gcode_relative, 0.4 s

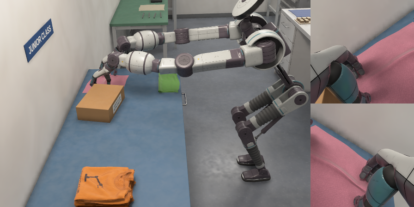R 1098 -130 827, 1 0 -100, 100 -7 1, 50, tips 21 23 153, 30 93 154, 6 93 154. L 1118 98 827, 1 0 -100, -100 8 0, 50, tips 21 -22 153, 29 -93 154, 6 -93 154. Base. Camera 682 2127 1892, 4 -86 -51, -100 -2 -4

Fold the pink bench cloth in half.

T1 G91 G1 X-0.1 Y-0.1 Z-2.0 A0.0 B0.0 C0.0 S50.1
T2 G91 G1 X0.1 Y0.3 Z-0.9 A0.0 B0.0 C0.0 S50.2
